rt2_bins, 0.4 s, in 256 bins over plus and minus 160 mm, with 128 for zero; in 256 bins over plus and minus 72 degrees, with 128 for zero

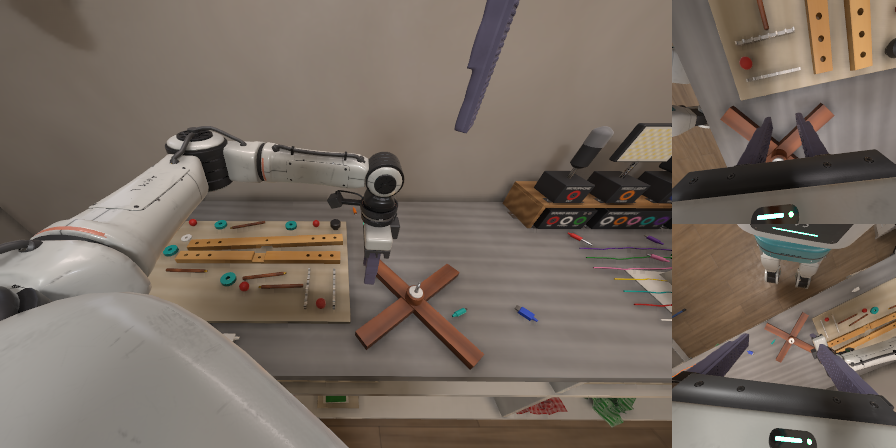R 372 7 473, 0 0 -100, 0 100 0, 128. L 468 184 85, 0 0 -100, 85 53 0, 44. Base. Head 36 40. Camera 139 49 524, 62 44 -64, 58 -81 0

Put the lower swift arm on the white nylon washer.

0 128 128 128 128 128 128 0 105 201 125 128 127 129 168 128 128 128 128 128
